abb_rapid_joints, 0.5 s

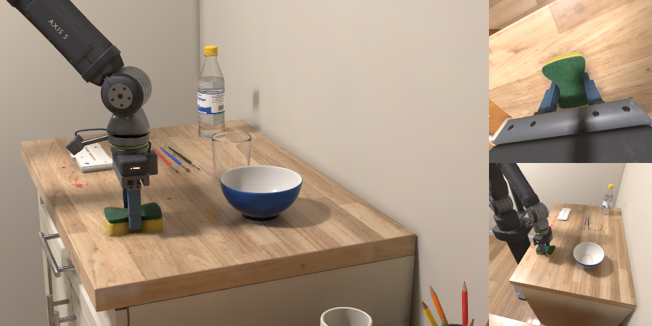R joints -60 25 111 0 43 -24, 225 350 21, 1 0 -100, -99 10 -1, 44. Camera 1515 30 559, -88 36 -32, 38 93 1
MoveAbsJ [-59.8,24.9,111.3,-0.3,43.4,-24.1], vmax, fine, tool0;
g_MoveTo 44.4;

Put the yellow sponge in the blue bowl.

MoveAbsJ [-68.2,24.7,111.9,0.0,43.2,-16.0], vmax, fine, tool0;
g_MoveTo 42.8;
